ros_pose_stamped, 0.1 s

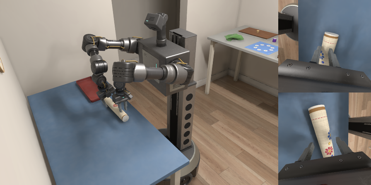R 418 -62 61, -26 -3 -97, -96 -11 26, 73. L 381 61 61, 1 0 -100, 100 8 1, 26. Base. Camera 754 1149 923, -35 -76 -54, -89 45 -7
right_pose: {position: {x: 0.4179, y: -0.0617, z: 0.0605}, orientation: {x: 0.740, y: -0.660, z: -0.086, w: 0.099}}
right_gripper: {position: 0.0731}
left_pose: {position: {x: 0.3810, y: 0.0608, z: 0.0612}, orientation: {x: 0.680, y: 0.733, z: 0.005, w: 0.005}}
left_gripper: {position: 0.0257}
base: {forward: 0.0000, left: 0.0000, turn_left: 0.000}

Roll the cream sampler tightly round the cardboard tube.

right_pose: {position: {x: 0.4141, y: -0.0622, z: 0.0394}, orientation: {x: 0.740, y: -0.659, z: -0.087, w: 0.100}}
right_gripper: {position: 0.0570}
left_pose: {position: {x: 0.3802, y: 0.0617, z: 0.0570}, orientation: {x: 0.680, y: 0.733, z: 0.001, w: -0.001}}
left_gripper: {position: 0.0256}
base: {forward: 0.0000, left: 0.0000, turn_left: -0.001}
